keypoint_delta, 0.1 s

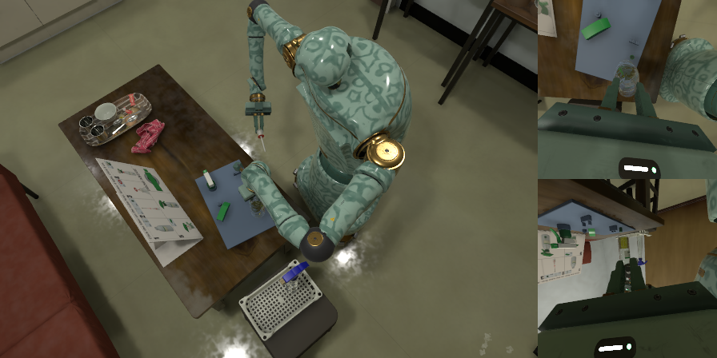R -92 1230 858, 5 34 -94, 98 15 10, 11. L -96 1143 514, -9 99 14, 84 0 54, 27. Base. Camera 1866, -4 89 45, 100 4 0

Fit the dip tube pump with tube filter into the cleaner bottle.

R500500500510501501490498499 L469501478485500495504500501
